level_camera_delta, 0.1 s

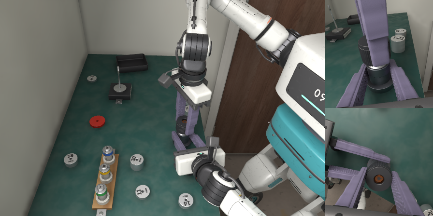R 89 547 529, 0 100 0, -44 0 90, 48. L 88 598 531, -23 34 91, 97 0 24, 42. Base. Camera 1428, 3 67 74, 100 -4 0

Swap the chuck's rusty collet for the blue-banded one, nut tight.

R499500500500448500511 L500501499500500500490
